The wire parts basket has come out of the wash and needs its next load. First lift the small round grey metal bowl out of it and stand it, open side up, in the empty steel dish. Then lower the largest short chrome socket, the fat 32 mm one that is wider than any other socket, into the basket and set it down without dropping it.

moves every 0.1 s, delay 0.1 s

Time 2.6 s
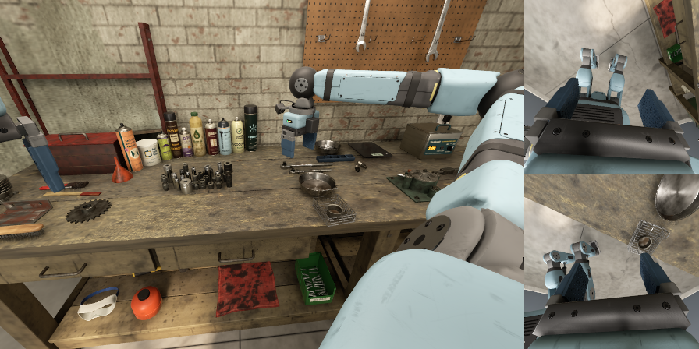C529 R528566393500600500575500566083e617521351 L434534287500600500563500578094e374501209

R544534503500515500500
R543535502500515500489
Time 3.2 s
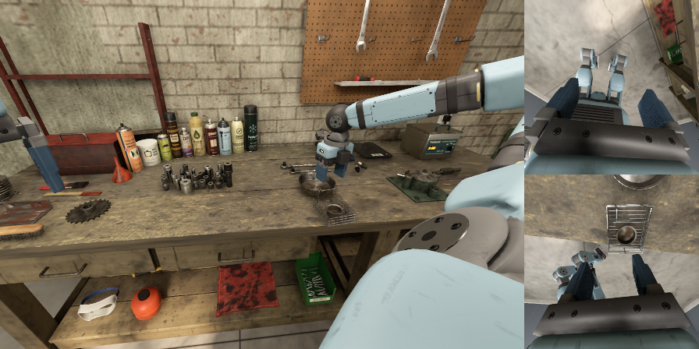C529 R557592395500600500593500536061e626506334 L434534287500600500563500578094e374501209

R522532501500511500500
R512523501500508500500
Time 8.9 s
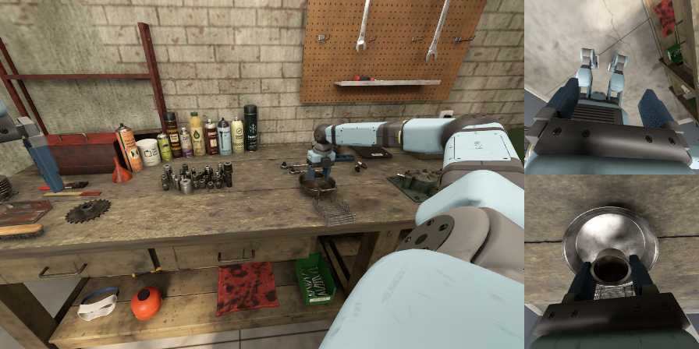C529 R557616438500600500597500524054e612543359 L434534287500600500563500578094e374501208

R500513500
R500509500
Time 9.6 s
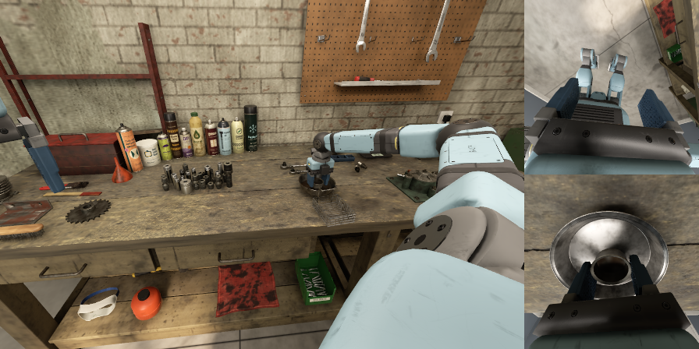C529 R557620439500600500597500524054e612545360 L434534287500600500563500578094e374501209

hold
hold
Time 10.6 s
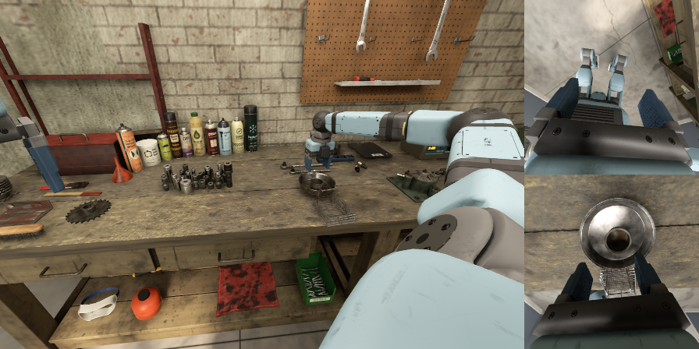C529 R552598436500600501597500524068e614539358 L434534287500600500563500578094e374501209

R451484493499502500500
R447494492500502500500
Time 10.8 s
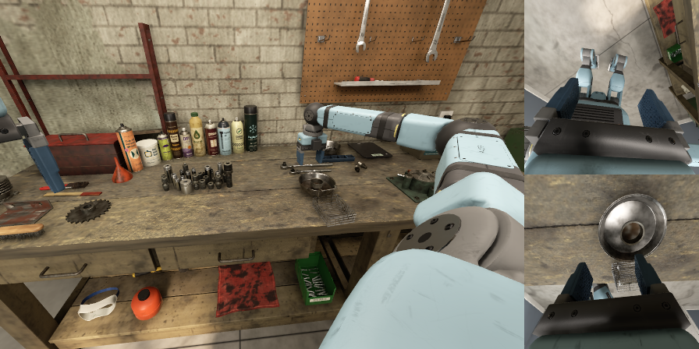C529 R542593435500600500597500523068e612545361 L434534287500600500563500578094e374501209

R446498492500502500495
R445500492
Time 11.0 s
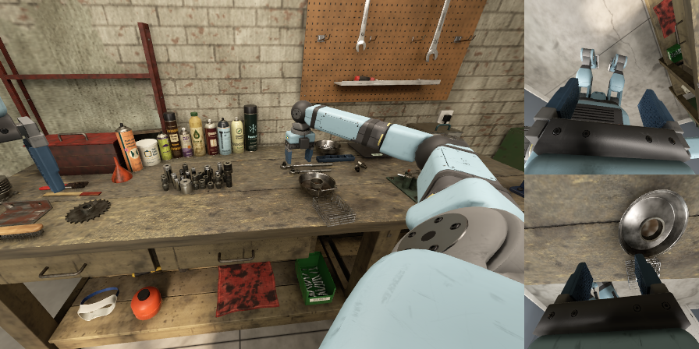C529 R528591432500600500598500521068e601560366 L434534287500600500563500578094e374501208

R445500492500501500500e457532517
R445500492500501500500
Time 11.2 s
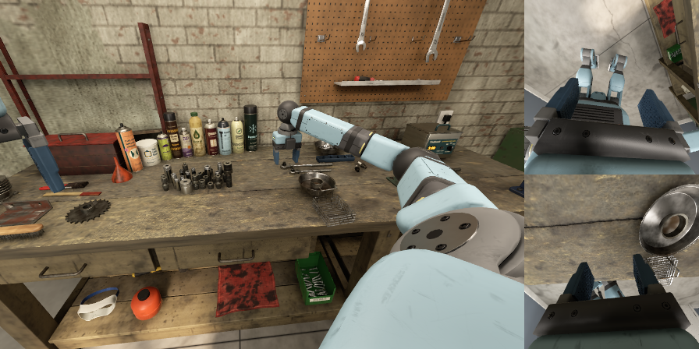C529 R516591430500600500598500521063e592568370 L434534287500600500563500578094e374501208

R446500492500502500500
R446500492e456513512
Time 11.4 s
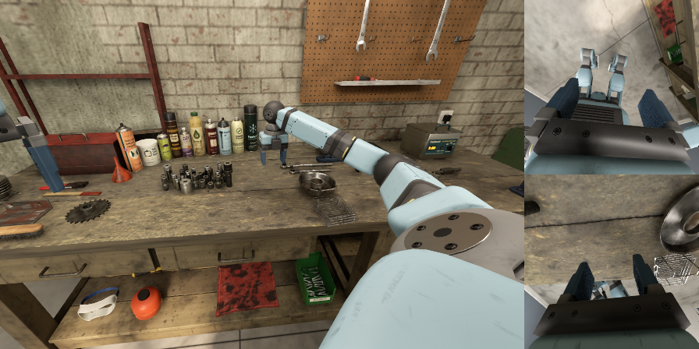C529 R504591429500600500598500519063e582573373 L434534287500600500563500578094e374501208

R446500492500501500495e458504511
R446500492e459499510
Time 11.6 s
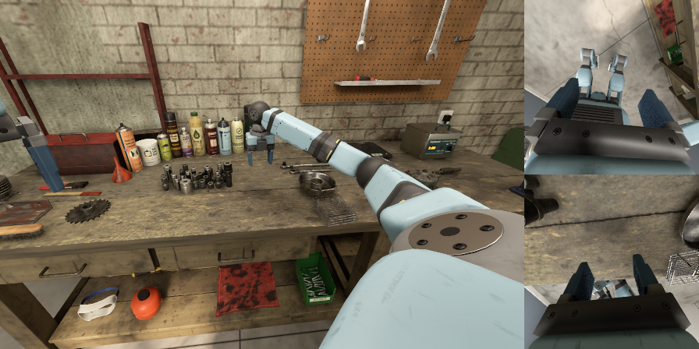C529 R495591427500600500598500519058e577574374 L434534287500600500563500578094e374501208

R446500492501502501500e458498509
R446500492e455502506
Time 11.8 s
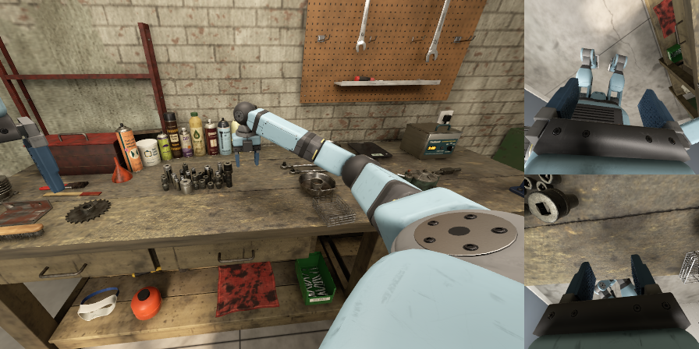C529 R480591425500600500599500517058e563573378 L434534287500600500563500578094e374501208

R446500492500501500500e454497505
R447500492500501500500e455492504
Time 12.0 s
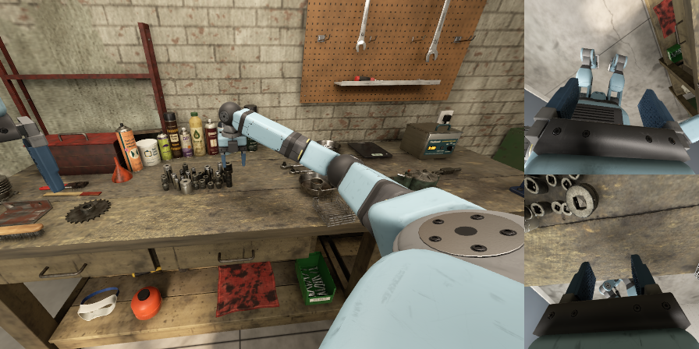C529 R471591424500600500599500516058e558574378 L434534287500600500563500578094e374501208

R447499493500502500500e454493501
R447500493
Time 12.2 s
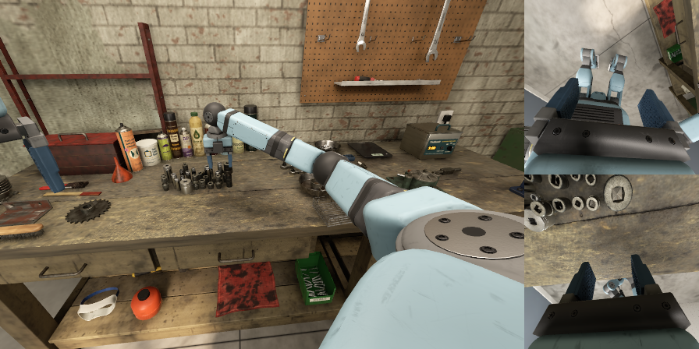C529 R459591422500600500599500515058e548572379 L434534287500600500563500578094e374501208

R446501493500501501500
R447506496501502501500
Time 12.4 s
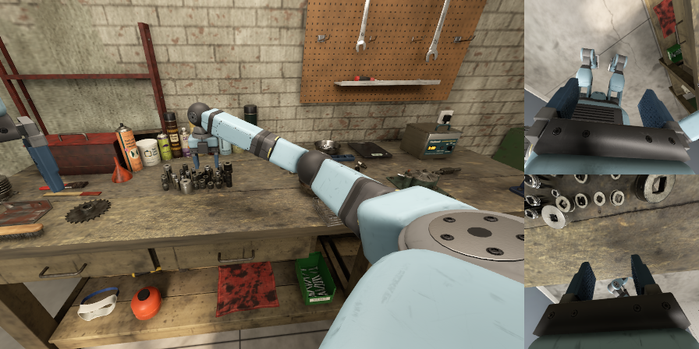C529 R447591421501600500599499514058e536571379 L434534287500600500563500578094e374501208

R449512501
R457520509500501500500
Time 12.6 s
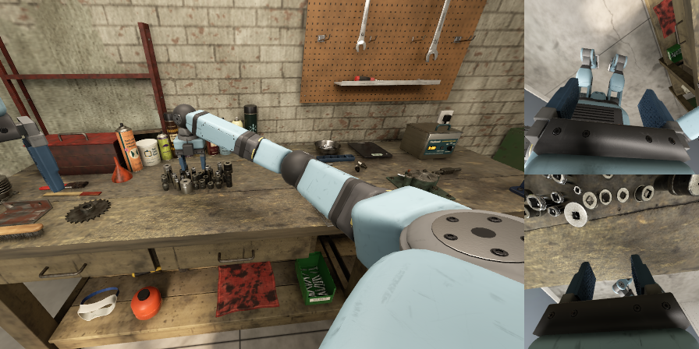C529 R433593420500600500599500513058e519570375 L434534287500600500563500578094e374501209

R467527515
R481527516
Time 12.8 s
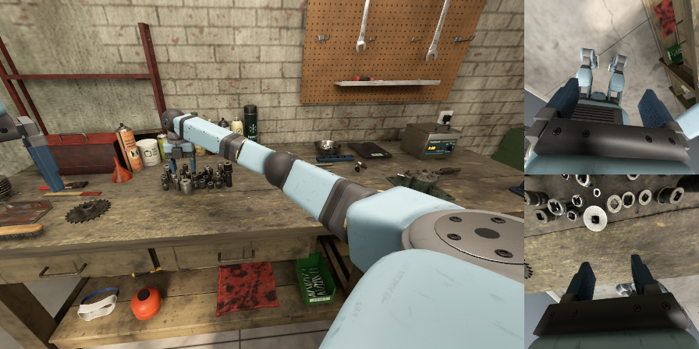C529 R425599423501600499599499512058e509569372 L434534287500600500563500578094e374501209

R493520514
R500511509
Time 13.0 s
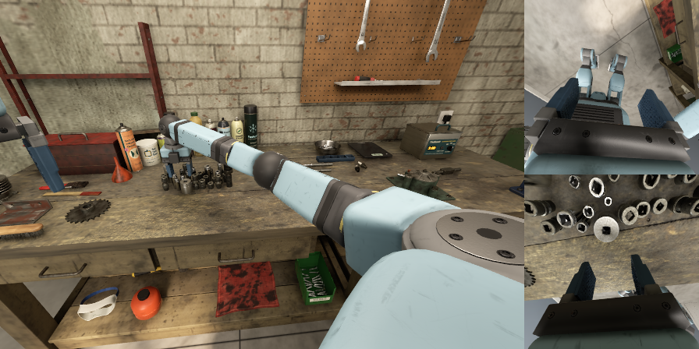C529 R423603425501600499599499512058e506569371 L434534287500600500563500578094e374501208

hold
hold
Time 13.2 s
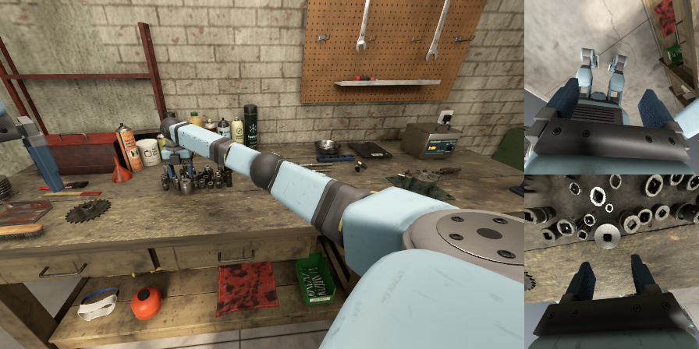C529 R423604427500600500599500512058e504569370 L434534287500600500563500578094e374501208

hold
hold
hold
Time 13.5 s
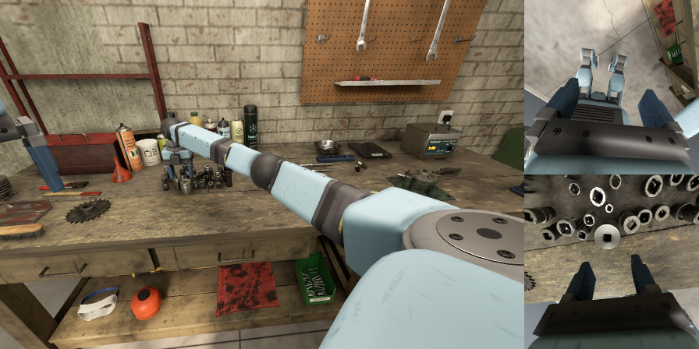C529 R423605427500600500599500512058e504569370 L434534287500600500563500578094e374501208

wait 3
R500509500
R500519501
